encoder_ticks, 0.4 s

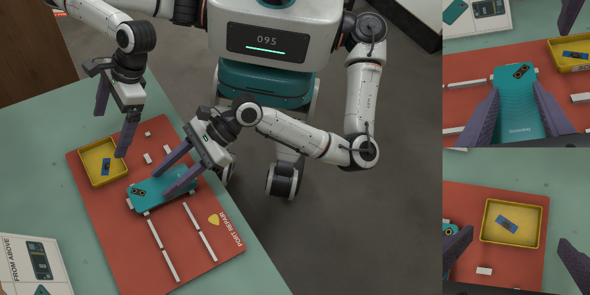R joints 128 55 -104 116 -87 103 103, 443 -313 112, 29 -31 -91, -74 -68 0, 127. L joints 65 8 -64 105 -144 70 37, 512 -167 49, 56 -62 -54, -74 -67 0, 50. Torso joints 202. Camera 931 60 870, -55 -12 -83, -23 97 1
3504,2669,865,3365,1055,3219,3223,127,2789,2135,1318,3239,406,2839,2464,50,202

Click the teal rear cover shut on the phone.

3505,2668,866,3362,1056,3220,3221,127,2805,2125,1322,3224,438,2868,2459,50,201
